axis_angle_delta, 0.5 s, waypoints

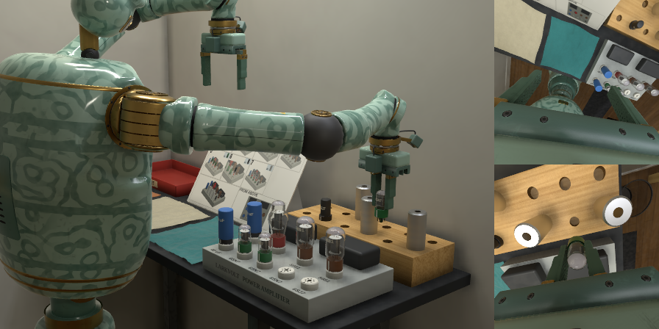R 597 -357 169, 2 0 -100, -1 -100 0, 26. L 443 34 414, 0 0 -100, 14 -99 0, 110. Base. Camera -570 -1339 624, 60 76 -24, 78 -62 0

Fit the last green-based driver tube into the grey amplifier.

right position: -8.8 0.5 5.3; rotation: 0.40 0.91 0.02 0.5; gripper: 1.9
left position: 0.0 0.0 0.0
base: 0.0 0.0 0.0
